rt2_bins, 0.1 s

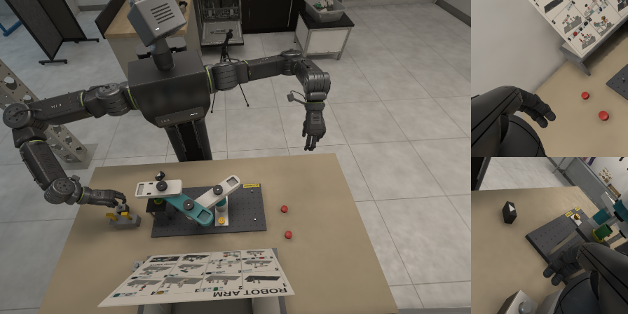R 305 -350 86, 0 1 -100, 6 100 1, 50, tips 12 8 104, 20 71 105, 5 70 105, -9 34 55, -18 33 50. L 403 418 289, 0 0 -100, -96 27 0, 50, tips 13 -8 105, 20 -71 105, 6 -71 105, -8 -34 55, -18 -32 50. Base. Camera 814 36 899, -57 15 -81, 30 95 -3

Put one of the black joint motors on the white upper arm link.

0 128 128 120 128 128 128 94 128 128 128 128 128 128 128 128 128 128 128 128 128 128 128 128 128 128 128 128 128 95 128 128 128 128 128 128 128 128 128 128 128 128 128 128 128 128 128 128
